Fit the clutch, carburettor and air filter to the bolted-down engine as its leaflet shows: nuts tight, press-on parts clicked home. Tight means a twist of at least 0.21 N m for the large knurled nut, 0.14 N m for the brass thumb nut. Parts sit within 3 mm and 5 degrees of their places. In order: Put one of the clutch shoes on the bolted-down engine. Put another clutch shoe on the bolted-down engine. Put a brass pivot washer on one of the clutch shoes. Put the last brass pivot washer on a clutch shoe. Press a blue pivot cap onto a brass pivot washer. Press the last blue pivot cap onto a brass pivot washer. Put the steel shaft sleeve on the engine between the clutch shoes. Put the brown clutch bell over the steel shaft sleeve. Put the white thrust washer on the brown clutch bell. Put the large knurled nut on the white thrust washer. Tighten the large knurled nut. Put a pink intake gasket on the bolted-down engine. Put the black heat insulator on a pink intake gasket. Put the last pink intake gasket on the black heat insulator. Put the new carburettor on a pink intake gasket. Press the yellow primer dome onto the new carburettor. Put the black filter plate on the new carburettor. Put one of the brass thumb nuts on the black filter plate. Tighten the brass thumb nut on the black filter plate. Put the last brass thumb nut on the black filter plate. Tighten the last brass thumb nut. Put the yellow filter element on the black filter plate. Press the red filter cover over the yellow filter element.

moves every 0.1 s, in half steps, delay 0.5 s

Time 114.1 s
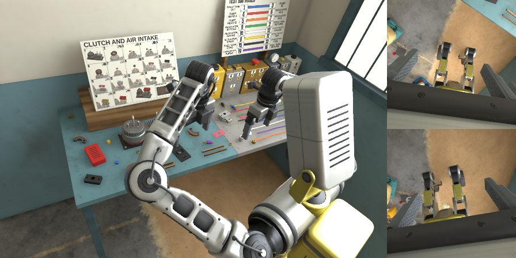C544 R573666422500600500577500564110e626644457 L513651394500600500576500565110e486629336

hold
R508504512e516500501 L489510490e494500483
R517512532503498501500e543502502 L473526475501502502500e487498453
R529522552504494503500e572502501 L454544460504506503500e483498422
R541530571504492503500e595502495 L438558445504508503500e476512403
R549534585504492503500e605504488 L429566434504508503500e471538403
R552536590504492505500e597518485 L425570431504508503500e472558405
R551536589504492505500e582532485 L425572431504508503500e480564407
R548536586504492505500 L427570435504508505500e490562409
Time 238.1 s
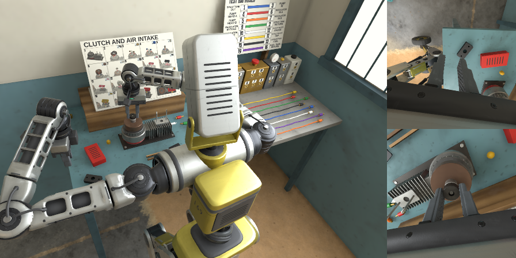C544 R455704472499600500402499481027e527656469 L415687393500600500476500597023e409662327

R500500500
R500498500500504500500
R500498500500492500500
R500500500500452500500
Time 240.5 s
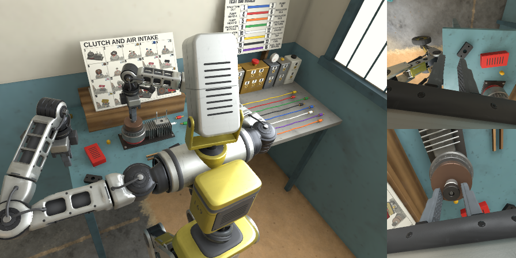C544 R455704472501600500548499413034e526657469 L415687393500600499476500597023e409662327

R500500500500396500500
R500500500500434500500
R500500500500476500500
hold
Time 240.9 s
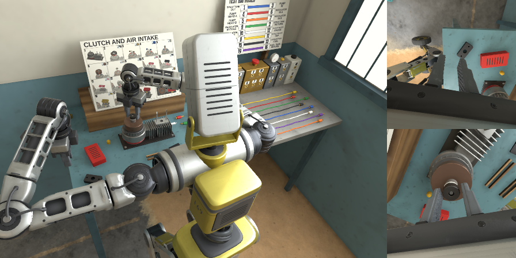C544 R455704472501600500598499479034e526657469 L415687393500600499476500597023e409662327

hold
R501500502500502500466
hold
hold
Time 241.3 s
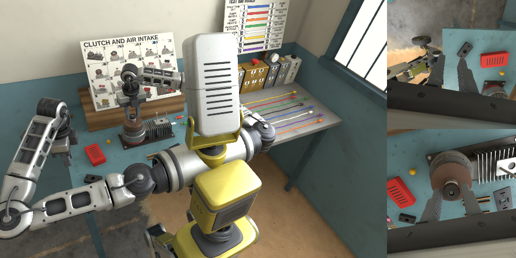C544 R455704472500600500588499548034e526657469 L415687393500600499476500597023e409662327

hold
R500500500500508500500
R501500502500548500500
R501500502502590499500
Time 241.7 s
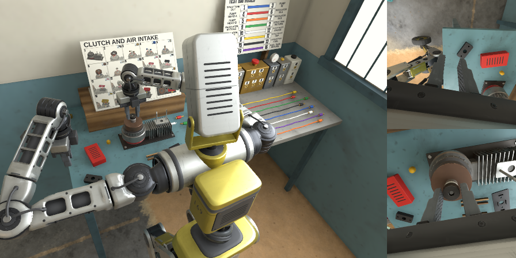C544 R455704472500600500587499549031e526657469 L415687393500600499476500597023e409662327

R501500502502608499500
R501500502500612500500
R501500502500612500500
R501500502500614500500
